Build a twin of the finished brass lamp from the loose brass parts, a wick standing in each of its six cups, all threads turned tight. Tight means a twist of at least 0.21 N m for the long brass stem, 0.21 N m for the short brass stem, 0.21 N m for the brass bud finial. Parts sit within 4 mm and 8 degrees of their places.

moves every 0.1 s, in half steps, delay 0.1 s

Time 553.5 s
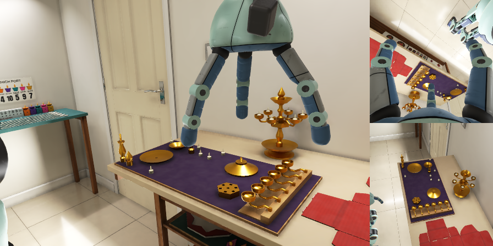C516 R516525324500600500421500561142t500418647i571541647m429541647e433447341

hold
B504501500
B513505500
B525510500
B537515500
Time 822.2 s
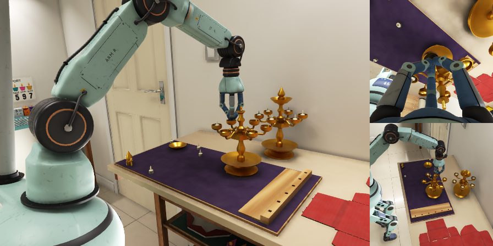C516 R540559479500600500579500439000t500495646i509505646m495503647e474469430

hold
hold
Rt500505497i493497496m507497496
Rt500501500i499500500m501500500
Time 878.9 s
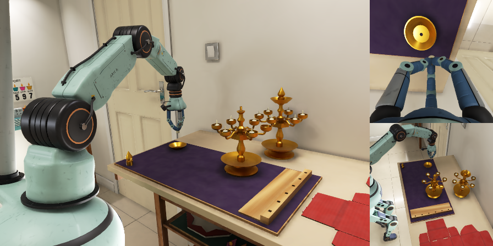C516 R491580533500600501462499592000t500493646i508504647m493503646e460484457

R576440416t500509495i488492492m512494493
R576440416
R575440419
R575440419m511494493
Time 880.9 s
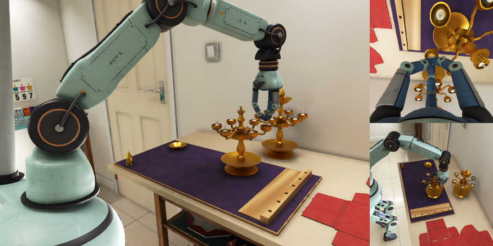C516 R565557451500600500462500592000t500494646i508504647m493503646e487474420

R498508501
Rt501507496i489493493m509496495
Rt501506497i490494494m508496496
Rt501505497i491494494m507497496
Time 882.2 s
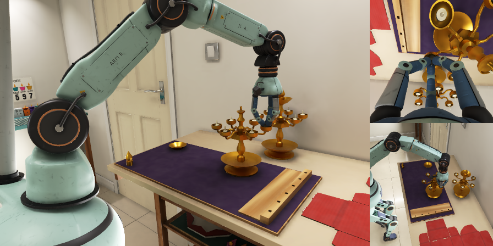C516 R565556452500600500463500593009t500488646i511506646m489505646e487474420

R478420519499490498500t500494500i505503500
R458410537498484496500i502501500
R436432556498482496500
R418466571497480497500
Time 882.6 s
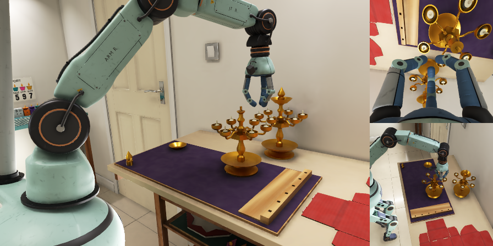C516 R556539459503600500454502589020t500482646i516509646m484509647e478466421

R412506576497480497500
R414536575498480496500
R415552573498478496500
R414558571497478497500
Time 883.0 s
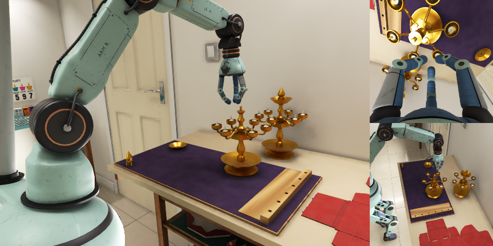C516 R537545476506600498440506580020t500482646i516509646m484509647e467462425

R415560573497480497500
R414560575497480497500
R416558572496480495500
R416560570497478495500
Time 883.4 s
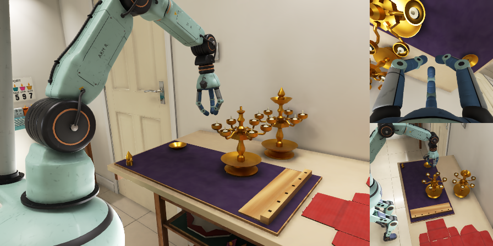C516 R518559492510599495429511569021t500482646i516509646m484509647e462463433

R414560571498478496500
R415560573497480497500
R415562573495480498500
R415562573497478497500
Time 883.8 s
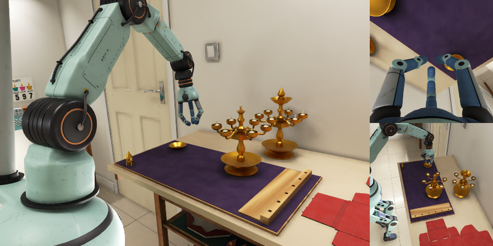C516 R500572508514599494419515556021t500482646i516509646m484509647e457469444

R416560572497480497500
R416560570497480497500
R421558567497480497500
R428556560497482497500
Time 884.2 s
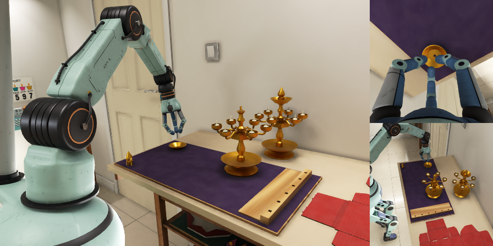C516 R482585524517598492411519542021t500482646i516509646m484509647e450479457

R454552539497488499500
R478542519
R494524505
R498508501
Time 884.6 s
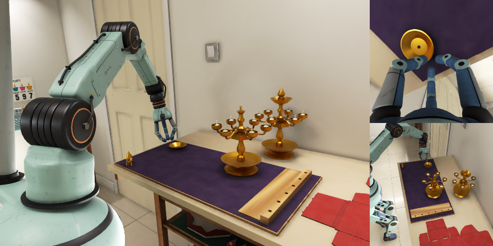C516 R475594530518598492409520537021t500482646i516509646m484509647e448486464

hold
hold
hold
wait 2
R507516497
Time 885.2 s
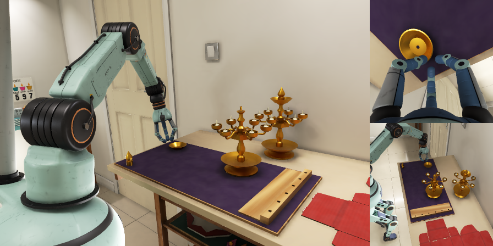C516 R475594529518598492409520537021t500482646i516509646m484509647e448486463

R514530496502500499500
R514530496
R509524496
R505516497
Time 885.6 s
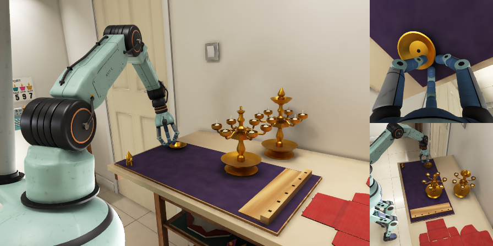C516 R477600529519598493409520538021t500482646i516509646m484509647e450489465

hold
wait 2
Rt500505500i496498500m504498500
hold
Rt500505500m504498500
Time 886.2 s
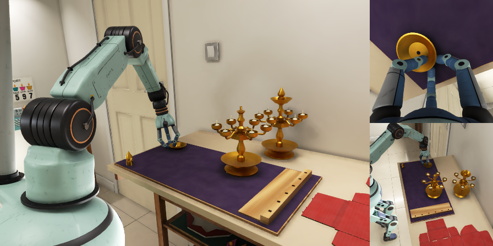C516 R478601529519598493409520538017t500484646i514508646m485508647e450489465

Rt500505500i496498500m505497500
Rt500505500i496498500
Rt500503500i500501500m505497500
Rt500504498i495497497m506496497
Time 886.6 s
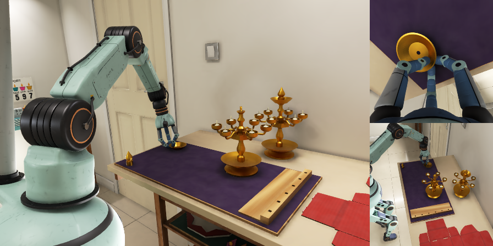C516 R478601529519598493409520538009t500489647i511507647m489507648e450489465

Rt500508495i489492493m511493492
Rt500512492i484489489m515490488
Ri486490491m514491490
Rt500511494i490491493m512491492
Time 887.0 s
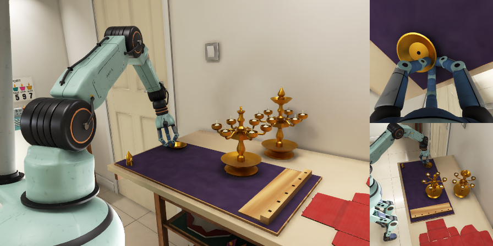C516 R478601528519598493410520538002t500490645i507506644m493506645e450489465

Ri492491494m511491492
hold
hold
R500472500
R503442497499500498500i493490494m510490492
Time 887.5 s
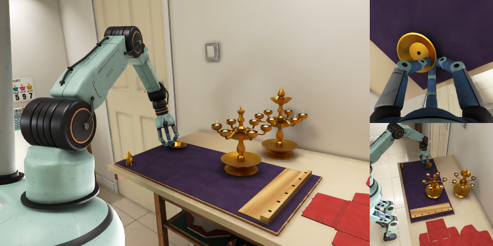C516 R478598529519598493410520538001t500490645i506505644m493505645e449488464

R519424480497500495500
R540416462495500489500
R556418445492500482500i490495493m511494492
R565424435490500478500
